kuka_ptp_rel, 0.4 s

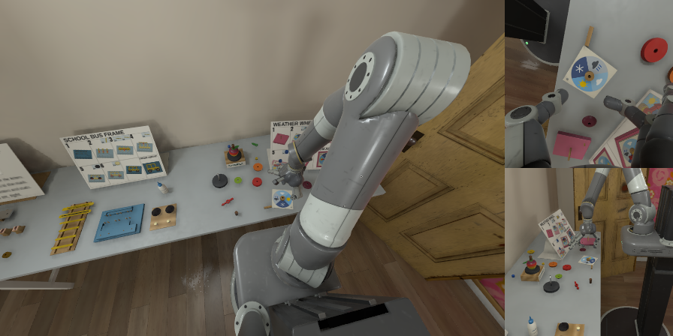R joints 38 19 21 141 -24 26 -25, 377 -107 960, -1 0 -100, 96 28 -1, 61, tips 0 -49 174, 30 124 157, 0 35 161, -30 124 157. Torso joints 847. Base. Camera 11 142 1706, 57 -11 -81, -19 -98 0

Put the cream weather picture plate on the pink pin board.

PTP_REL {A1 -8.64, A2 7.05, A3 -8.16, A4 0.48, A5 -1.82, A6 -9.33, A7 14.90}
GRIP(34.4)
SET_thumb({thumb_x 0.0, thumb_y 11.9, thumb_z -1.4})
SET_index({index_x 0.0, index_y -4.4, index_z 4.5})
SET_middle({middle_x 0.0, middle_y -12.6, middle_z -5.1})
SET_ring({ring_x 0.0, ring_y -5.4, ring_z 4.5})
